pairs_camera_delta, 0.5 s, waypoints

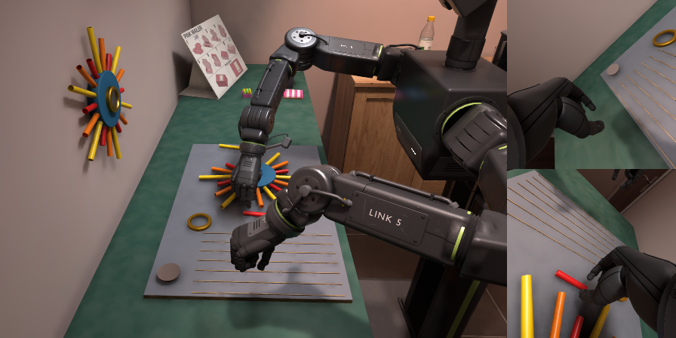R -7 79 938, -1 82 58, -28 55 -78, 10, tips 12 24 104, 13 55 105, 6 37 62, -8 33 56, -18 33 50. L -4 167 651, 0 84 55, 100 1 -1, 11, tips 13 -23 105, 13 -56 105, 5 -36 63, -8 -33 56, -18 -33 50. Base. Camera 635, 0 -84 -55

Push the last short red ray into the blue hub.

R: position x=-6 y=+12 z=+0 rotation rx=-2.0 ry=-6.6 rz=-5.4 thumb thumb_x=+0 thumb_y=+0 thumb_z=+0 index index_x=+0 index_y=+0 index_z=+0 middle middle_x=+0 middle_y=+0 middle_z=+0 ring ring_x=+0 ring_y=+0 ring_z=+0 little little_x=+0 little_y=+0 little_z=+0 | L: position x=+1 y=+0 z=-1 rotation rx=+0.2 ry=-0.2 rz=+0.1 grip=+1 thumb thumb_x=+0 thumb_y=+0 thumb_z=+0 index index_x=+0 index_y=+0 index_z=+0 middle middle_x=+0 middle_y=+0 middle_z=+0 ring ring_x=+0 ring_y=+0 ring_z=+0 little little_x=+1 little_y=+0 little_z=+0 | base forward=+0 left=+0 turn_left=+0.0
